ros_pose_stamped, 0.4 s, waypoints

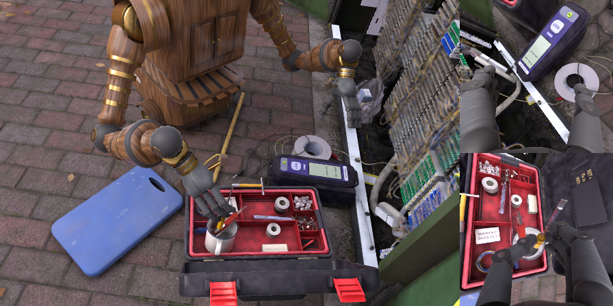R 630 -315 319, 63 30 -72, 73 -54 42, 9, tips 0 -8 145, 23 21 146, 0 19 150, -23 21 147. L 565 244 278, 44 -39 -81, -87 4 -49, 126, tips 0 76 145, 23 -74 147, 0 -74 147, -23 -74 147. Camera 965 -632 1097, -46 44 -77, 62 78 8
right_pose: {position: {x: 0.6300, y: -0.3149, z: 0.3187}, orientation: {x: 0.792, y: 0.480, z: 0.375, w: 0.037}}
right_gripper: {position: 0.0090}
right_thumb: {thumb_x: 0.0000, thumb_y: -0.0077, thumb_z: 0.1445}
right_index: {index_x: 0.0230, index_y: 0.0214, index_z: 0.1463}
right_middle: {middle_x: 0.0000, middle_y: 0.0191, middle_z: 0.1499}
right_ring: {ring_x: -0.0230, ring_y: 0.0215, ring_z: 0.1467}
left_pose: {position: {x: 0.5651, y: 0.2443, z: 0.2782}, orientation: {x: -0.620, y: 0.722, z: -0.307, w: 0.039}}
left_gripper: {position: 0.1261}
left_thumb: {thumb_x: 0.0000, thumb_y: 0.0758, thumb_z: 0.1449}
left_index: {index_x: 0.0230, index_y: -0.0741, index_z: 0.1465}
left_middle: {middle_x: 0.0000, middle_y: -0.0741, middle_z: 0.1465}
left_ring: {ring_x: -0.0230, ring_y: -0.0741, ring_z: 0.1465}

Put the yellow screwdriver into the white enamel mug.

right_pose: {position: {x: 0.6299, y: -0.3167, z: 0.3187}, orientation: {x: 0.791, y: 0.482, z: 0.375, w: 0.038}}
right_gripper: {position: 0.0000}
right_thumb: {thumb_x: 0.0000, thumb_y: -0.0181, thumb_z: 0.1456}
right_middle: {middle_x: 0.0000, middle_y: 0.0035, middle_z: 0.1449}
right_ring: {ring_x: -0.0230, ring_y: 0.0383, ring_z: 0.1488}
left_pose: {position: {x: 0.5663, y: 0.2435, z: 0.2785}, orientation: {x: -0.624, y: 0.719, z: -0.303, w: 0.038}}
